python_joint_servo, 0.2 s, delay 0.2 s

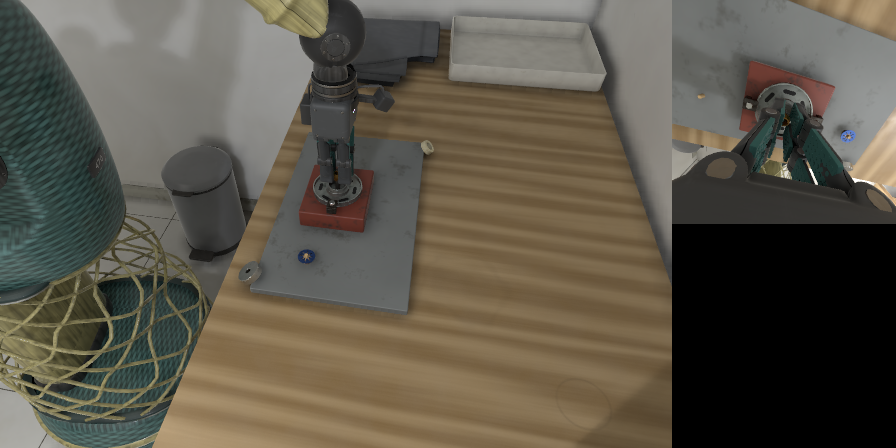R joints 160 -10 10 112 8 -46 17, 647 -68 92, 0 0 -100, -16 -99 0, 10. Torso joints 468. Camera 678 -658 601, -4 68 -74, 100 3 -3
arm.servo_j([2.786, -0.180, 0.181, 1.963, 0.141, -0.798, 0.301])
arm.gripper.move(0.010)
torso.move(0.468)

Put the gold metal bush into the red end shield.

arm.servo_j([2.772, -0.184, 0.181, 1.969, 0.141, -0.777, 0.300])
arm.gripper.move(0.000)
